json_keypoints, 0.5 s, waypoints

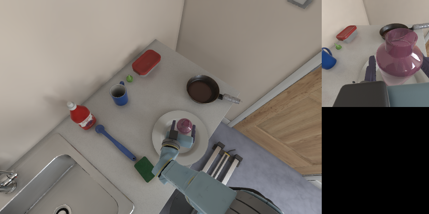R 490 -196 144, 40 -88 -26, -91 -42 1, 72. Camera 422 41 804, 22 -36 -91, -78 -62 5
{"arm": {"points": [442.3, -90.6, 174.9, 532.2, -176.7, 143.3, 448.7, -215.3, 144.7]}}

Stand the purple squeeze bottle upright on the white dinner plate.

{"arm": {"points": [411.2, -23.0, 212.5, 501.2, -109.1, 180.8, 417.8, -147.8, 182.4]}}
